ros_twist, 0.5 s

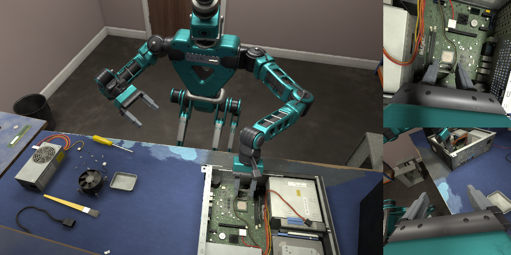R 452 -132 181, 24 83 -51, 96 -28 -1, 94. L 616 273 72, 38 5 -92, 13 -99 0, 42. Camera 1112 227 914, -65 -18 -74, -26 97 -1

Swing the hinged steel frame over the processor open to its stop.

right_twist: {linear: {x: 0.000, y: 0.000, z: 0.000}, angular: {x: 0.00, y: 0.00, z: 0.00}}
right_gripper: {position: 0.094}
left_twist: {linear: {x: -0.010, y: -0.001, z: -0.002}, angular: {x: 0.00, y: 0.01, z: 0.00}}
left_gripper: {position: 0.035}
